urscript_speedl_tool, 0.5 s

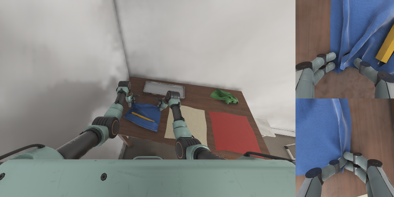R 100 741 427, -27 94 19, 23 -13 96, 0, tips 0 -6 142, 12 6 144, -12 5 144. L -133 740 452, 10 99 -4, -8 -3 -100, 38, tips 0 28 146, 12 -27 147, -12 -28 146. Base. Head 0 55. Camera 1558, 0 82 57, 100 0 0

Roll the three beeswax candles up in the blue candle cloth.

speedl(in_tool([0.000, 0.000, 0.000, 0.00, 0.00, 0.00]), a=5) # right
rq_move(255) # right
set_thumb([0.000, 0.000, 0.000]) # right
set_index([0.000, 0.000, 0.000]) # right
set_middle([0.000, 0.000, 0.000]) # right
speedl(in_tool([0.005, 0.012, 0.000, -0.02, 0.00, -0.10]), a=5) # left
rq_move(140) # left
set_thumb([0.000, 0.017, 0.000]) # left
set_index([0.000, -0.013, 0.000]) # left
set_middle([0.000, -0.021, 0.001]) # left
set_base([0.000, 0.000, 0.000])
set_head([0.00, 0.00])
